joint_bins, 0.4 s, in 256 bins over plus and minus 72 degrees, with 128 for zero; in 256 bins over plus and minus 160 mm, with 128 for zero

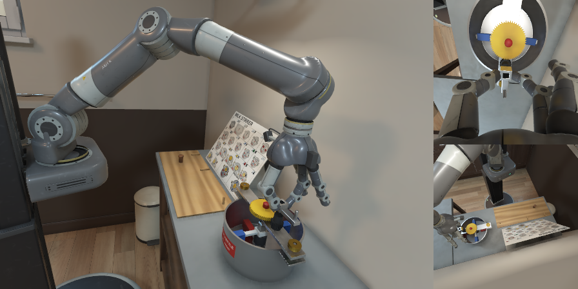R joints 28 43 -41 73 3 87 -81, 457 -519 211, 1 -1 -100, 97 -24 1, 18, tips 0 -21 175, 30 94 176, 0 20 178, -30 108 171. Torso joints 778. Camera 24 -788 525, 58 73 -36, 80 -59 9

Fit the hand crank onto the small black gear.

128 128 128 128 128 127 128 5 128 128 128 128 128 128 128 128 128 128 128 128 128
